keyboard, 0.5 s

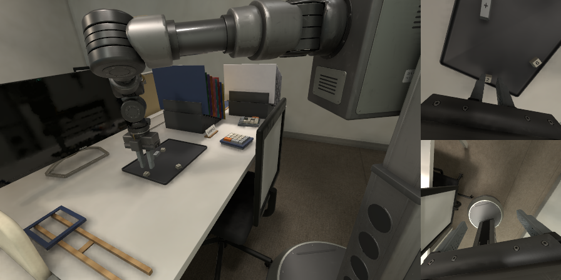R 589 150 833, 0 100 0, 100 0 7, 110. L -251 389 635, 0 100 0, 97 0 -25, 24. Camera 1184, -3 43 90, 100 6 0

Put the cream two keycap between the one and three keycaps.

L> a3 f2 s2 q1
